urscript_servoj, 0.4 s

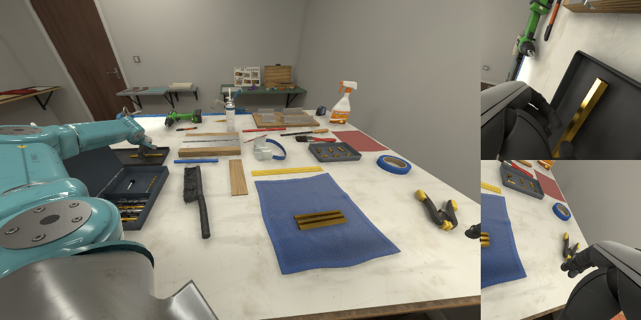R joints 110 39 -79 125 -109 97 -98, 457 -123 186, 0 0 -100, 100 0 0, 96, tips 15 -12 123, 21 106 124, 4 106 125. L joints 84 102 -94 70 60 -45 28, 279 832 15, -26 28 -92, -68 -73 -3, 11, tips 17 -29 107, 18 -65 108, 6 -44 74. Torso joints 287. Base. Head 44 35. Camera 139 61 439, 59 57 -58, 69 -72 0
servoj([1.9237, 0.6853, -1.3726, 2.1760, -1.8940, 1.6884, -1.7032]) # right
rq_move(0) # right
set_thumb([0.015, -0.012, 0.123]) # right
set_index([0.021, 0.106, 0.124]) # right
set_middle([0.004, 0.106, 0.125]) # right
servoj([1.4579, 1.7759, -1.6455, 1.2290, 1.0415, -0.7804, 0.4968]) # left
rq_move(226) # left
set_thumb([0.017, -0.029, 0.107]) # left
set_index([0.018, -0.065, 0.108]) # left
set_middle([0.006, -0.044, 0.074]) # left
set_torso([0.287])
set_base([0.000, 0.000, 0.0000])
set_head([0.7672, 0.6176])

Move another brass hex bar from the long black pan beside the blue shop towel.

servoj([1.9240, 0.6830, -1.3731, 2.1746, -1.8942, 1.6890, -1.7027]) # right
servoj([1.4373, 1.7565, -1.6840, 1.2087, 1.0410, -0.7337, 0.5350]) # left
rq_move(227) # left
set_thumb([0.018, -0.028, 0.106]) # left
set_index([0.018, -0.065, 0.107]) # left
set_middle([0.006, -0.043, 0.074]) # left
set_base([0.000, 0.000, -0.0003])
